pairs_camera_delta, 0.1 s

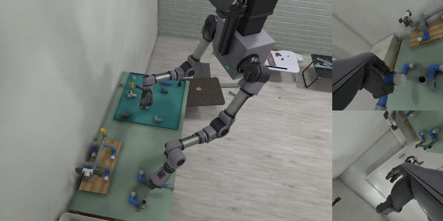R -124 -80 1302, 19 -18 -97, -22 95 -22, 73, tips 15 3 125, 24 91 125, 5 90 125, -11 40 66, -27 38 59. L -52 401 1212, -6 70 71, 84 -35 41, 26, tips 13 -27 123, 22 -66 126, 5 -71 127, -12 -43 55, -28 -41 50. Base. Camera 1428, 3 -57 -82

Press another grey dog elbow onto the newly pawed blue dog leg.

R: position x=+0 y=+0 z=+0 grip=-1 thumb thumb_x=+0 thumb_y=+0 thumb_z=+0 index index_x=+0 index_y=+0 index_z=+0 middle middle_x=+0 middle_y=+0 middle_z=+0 ring ring_x=+0 ring_y=+0 ring_z=+0 little little_x=+0 little_y=+0 little_z=+0 | L: position x=+0 y=+0 z=+0 rotation rx=+0.0 ry=+0.1 rz=+0.0 grip=-15 thumb thumb_x=+2 thumb_y=-18 thumb_z=-5 index index_x=+0 index_y=+8 index_z=-2 middle middle_x=+0 middle_y=+10 middle_z=-3 ring ring_x=+0 ring_y=+1 ring_z=+1 little little_x=+0 little_y=+0 little_z=+0 | base forward=+2 left=+1 turn_left=-0.1
